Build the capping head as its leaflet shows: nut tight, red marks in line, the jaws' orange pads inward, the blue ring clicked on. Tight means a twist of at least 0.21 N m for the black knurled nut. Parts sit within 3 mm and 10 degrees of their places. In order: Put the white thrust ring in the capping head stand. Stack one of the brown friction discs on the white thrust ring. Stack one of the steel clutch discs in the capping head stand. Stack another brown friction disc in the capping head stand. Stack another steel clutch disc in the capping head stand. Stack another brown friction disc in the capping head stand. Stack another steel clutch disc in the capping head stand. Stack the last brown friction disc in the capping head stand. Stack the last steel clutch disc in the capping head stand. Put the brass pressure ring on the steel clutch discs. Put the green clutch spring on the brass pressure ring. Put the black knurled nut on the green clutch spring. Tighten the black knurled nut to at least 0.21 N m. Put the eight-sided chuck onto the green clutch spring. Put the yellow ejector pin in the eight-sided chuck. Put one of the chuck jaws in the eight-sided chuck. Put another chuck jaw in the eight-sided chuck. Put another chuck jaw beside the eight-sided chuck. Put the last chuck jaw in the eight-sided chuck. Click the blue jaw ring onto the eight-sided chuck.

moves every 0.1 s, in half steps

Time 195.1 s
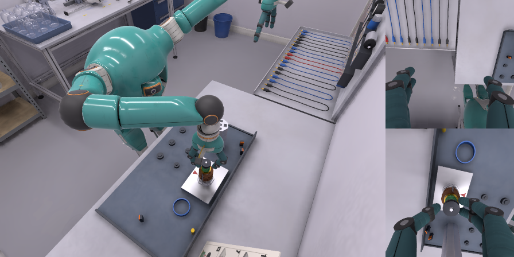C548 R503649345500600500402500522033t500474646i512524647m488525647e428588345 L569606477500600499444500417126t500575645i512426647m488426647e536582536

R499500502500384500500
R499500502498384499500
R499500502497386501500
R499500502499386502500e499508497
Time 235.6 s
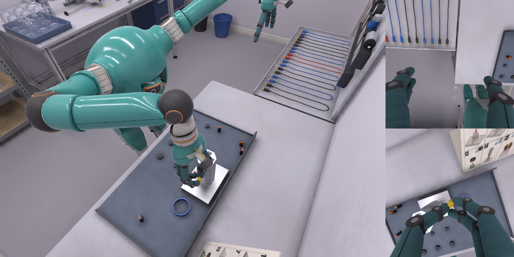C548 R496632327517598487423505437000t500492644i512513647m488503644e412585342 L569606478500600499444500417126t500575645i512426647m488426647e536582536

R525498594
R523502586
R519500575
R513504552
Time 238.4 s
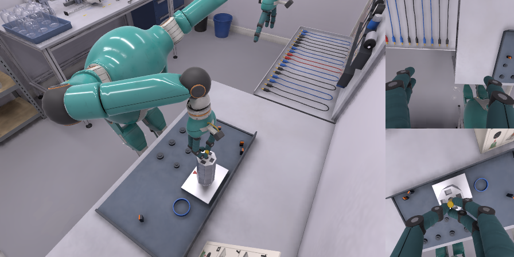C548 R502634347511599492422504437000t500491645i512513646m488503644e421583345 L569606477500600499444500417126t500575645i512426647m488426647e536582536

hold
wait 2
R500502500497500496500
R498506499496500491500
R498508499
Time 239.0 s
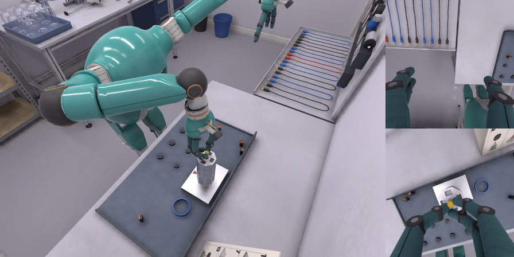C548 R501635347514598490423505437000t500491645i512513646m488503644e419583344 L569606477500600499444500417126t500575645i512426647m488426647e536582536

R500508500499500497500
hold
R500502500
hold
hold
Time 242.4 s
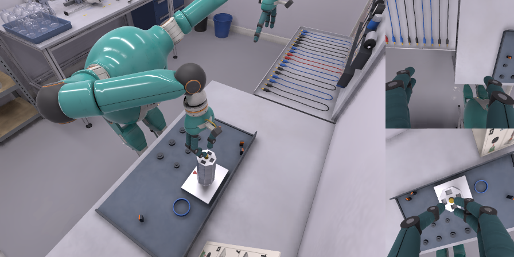C548 R502631347515598490423506437015t500483646i512516647m488515646e418582345 L568606477500600499444500417126t500575645i512426647m488426647e536582536

R521502516
R541500530501500503500t500498500
R558500544502498505500
R572502556503498508500
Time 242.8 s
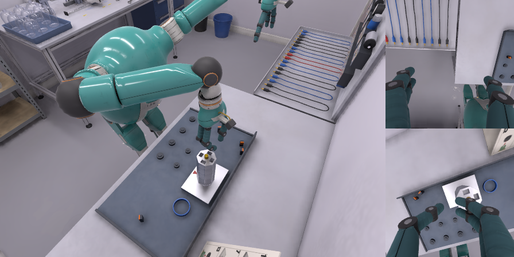C548 R512632355512599491423504436021t500480645i512518647m488518646e428581348 L568606477500600499444500417126t500575645i512426647m488426647e536582535

R577506560503498508500e590494547
R577516560501498507500
R576528558501498507500
R570548552503498508500
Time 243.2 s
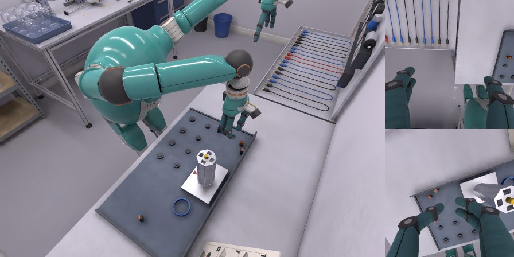C548 R528636368506600493424500435021t500480646i512518647m488519646e449582359 L568606478500600499444500417126t500575645i512426647m488426647e536582535

R560564545503498508500
R545580535503498508500
R533590524501498507500
R519588512502498505500
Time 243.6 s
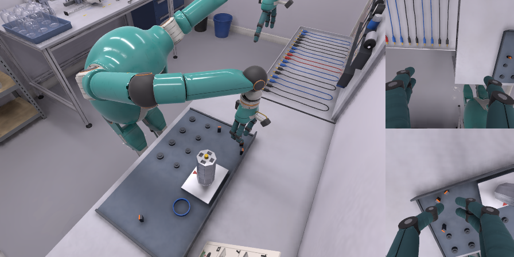C548 R537654375499600494425496434021t500480646i512518647m488519646e462592367 L569606477500600499444500417126t500575645i512426647m488426647e536582535

R508580506503498504500
R502558501
R500534500
R500516500499500502500
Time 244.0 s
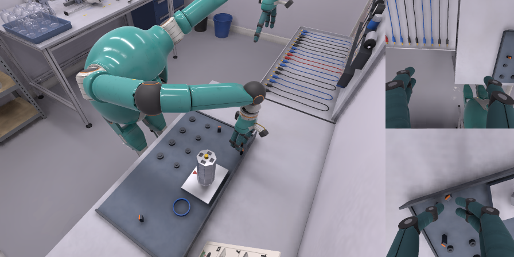C548 R538665375498600495425495434021t500480646i512518647m488519646e465599367 L568606477500600499444500417126t500575645i512426647m488426647e536582535

hold
hold
hold
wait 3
R500506500
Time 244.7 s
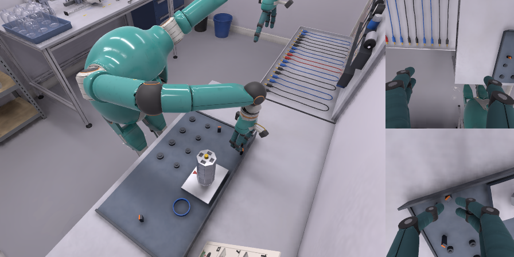C548 R538665375497600495425495434021t500480646i512518647m488519646e466599367 L569606477500600499444500417126t500575645i512426647m488426647e536582536

R502516501501500498500
R501528503
R499534502e503508499
R500528500500498500500
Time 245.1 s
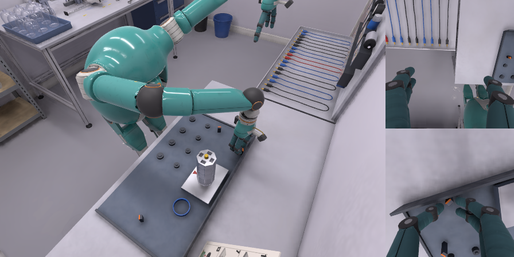C548 R538671375498600495425495434021t500480646i512518647m488519646e466601366 L569606477500600499444500417126t500575645i512426647m488426647e536582536

R502518501
hold
R500504500
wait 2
Rt500504500i500496500m500497500
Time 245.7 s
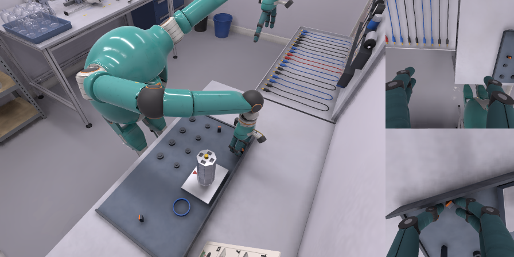C548 R538673375498600495426495433021t500480646i512518647m488519646e466602367 L569606477500600499444500417126t500575645i512426647m488426647e536582536

Rt500505500i500495500m500496500
Rt500505500i500495500m500496500
Rt500505500i500495500m500496500
Rt500505500i500495500m500496500
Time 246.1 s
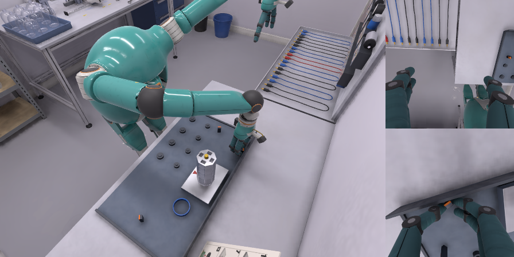C548 R538673375498600495426495433011t500486646i512514647m488514646e466602366 L569606477500600499444500417126t500575645i512426647m488426647e536582536

Rt500501500i500499500m500496500
Rm500496500
Rm500496500
Rm500496500
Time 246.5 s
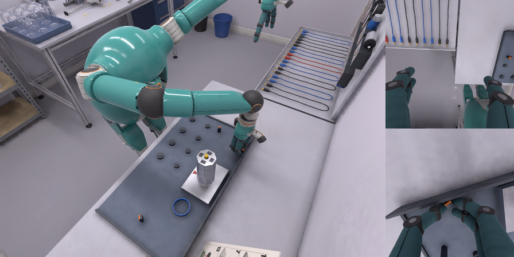C548 R538673375498600495426495433009t500486646i512514647m488510646e466602366 L569606477500600499444500417126t500575645i512426647m488426647e536582536

Rm500495500
Rm500495500
Rt500504498i500496498m500499499
Rt500507497i500494497m500498498
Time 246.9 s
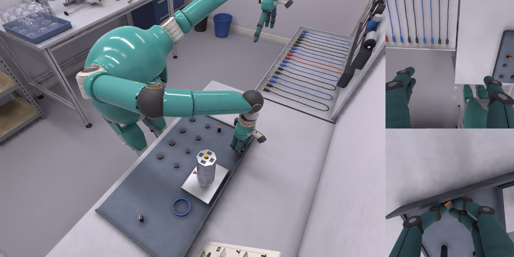C548 R538673375498600495426495433006t500487646i512514647m488505646e466602366 L569606477500600499444500417126t500575645i512426647m488426647e536582536

Rt500510496i500492497m500497498
hold
Rt500507497i500492497
Rt500506498i500490497
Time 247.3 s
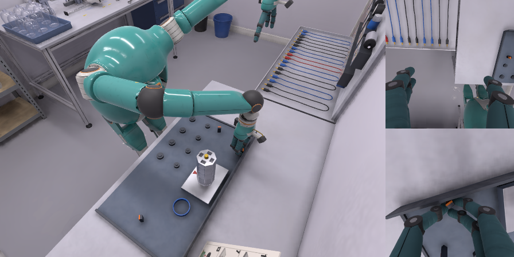C548 R538673375498600496426495433002t500490645i512514647m488503644e466602366 L569606477500600499444500417126t500575645i512426647m488426647e536582536

hold
hold
R500486500
R500470500
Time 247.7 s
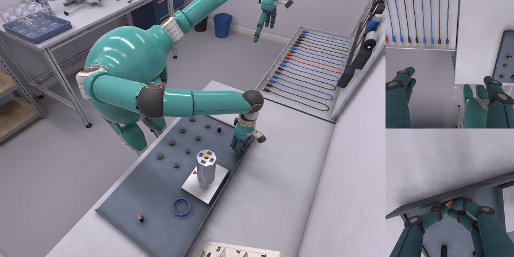C548 R538672375498600496426495433002t500489645i512514647m488502644e466602367 L569606477500600499444500417126t500575645i512426647m488426647e536582536

R500444500500492500500
R500424500500482500500
R498406499500474500500
R495398497498466499500
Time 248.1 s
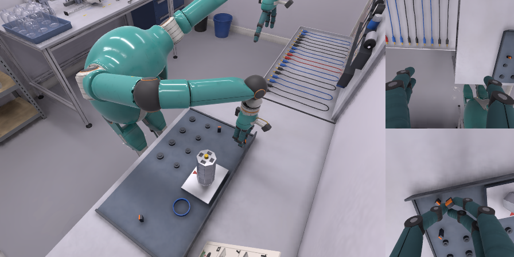C548 R538657375498600495434496425002t500489645i512514647m488502644e464595368 L569606477500600499444500417126t500575645i512426647m488426647e536582536

R488398489498460499500
R476402481499458502500
R460414468499456502500
R449426455500454500500
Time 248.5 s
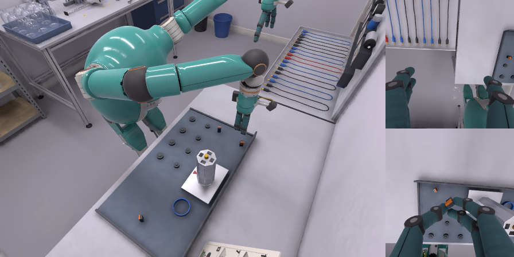C548 R533636371500600494461495408002t500489645i512514647m488502644e459586366 L569606478500600499444499417126t500575645i512426647m488426647e536582536

R437446444500452500500e435472455
R428466440499452502500e427482450
R422482434499452502500e420494445
R419494431499454502500e418502446
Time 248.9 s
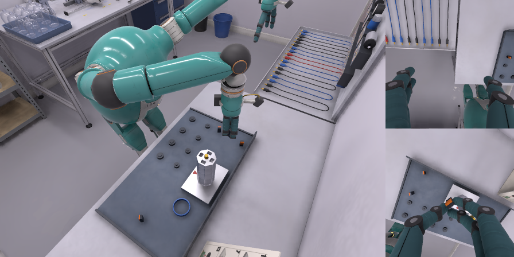C548 R517627358502600495496495400002t500489645i512514647m488502644e443582355 L569606478500600499444499417126t500575645i512426647m488426647e536582536

R421498432500458500500i500489496m500499500
R422504434500460500500
R431514442499464502500
R445526453499472502500
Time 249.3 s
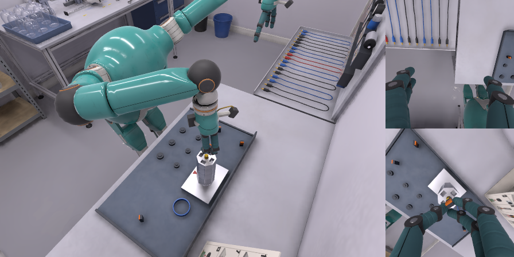C548 R501628344504600495526495404001t500489645i512513647m488502644e425585345 L568606477500600499444499417126t500575645i512426647m488426647e536582536

R472530476499482502500
R491528491499490502500
R501516498
hold
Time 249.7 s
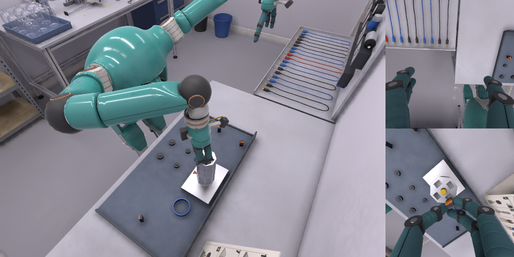C548 R497634340504600495535495407001t500489645i512513647m488502644e421588343 L569606477500600499444500417126t500575645i512426647m488426647e536582536

hold
hold
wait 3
R500502500505494494500
R503506499512486490500
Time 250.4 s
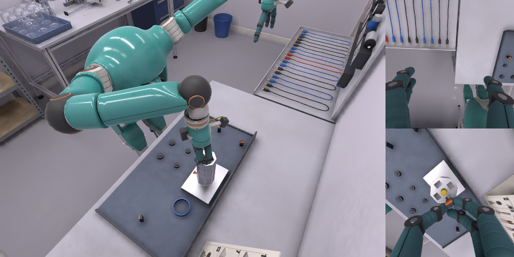C548 R497634341505600497537495407001t500489645i512513647m488502644e420588342 L569606478500600499444500417126t500575645i512426647m488426647e536582536

R502508496513484489500
R502508496512486490500
R500508500507490495500
R500508500
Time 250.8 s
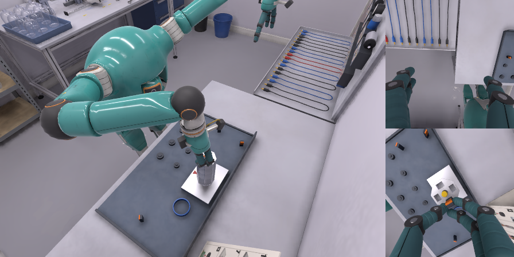C548 R498636340511599506546500411001t500489645i512513647m488502644e418591341 L568606477500600499444500417126t500575645i512426647m488426647e536582536

hold
hold
hold
R500504500
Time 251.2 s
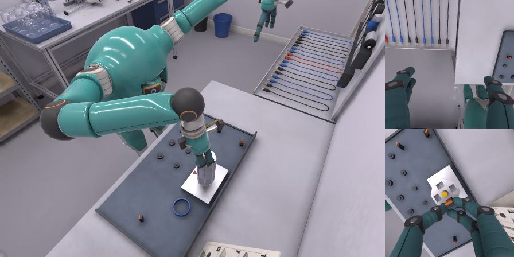C548 R498636340511599506546500411001t500489645i512513647m488502644e417591340 L569606477500600499444500417126t500575645i512426647m488426647e536582536

R500506500
R500506500
hold
hold
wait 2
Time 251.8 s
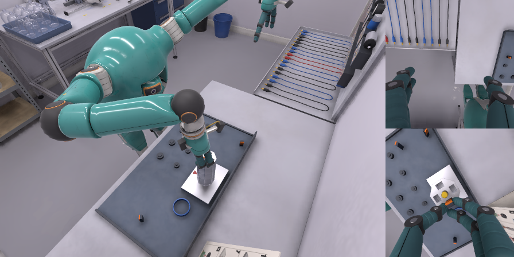C548 R498637340511599506546500411001t500489645i512513647m488502644e417592340 L569606477500600499444500417126t500575645i512426647m488426647e536582536

Rt500503499i500495498
Rt500499500i500501500
Rt500498500i500502500m500502500
Rt500497500i500503500m500504500
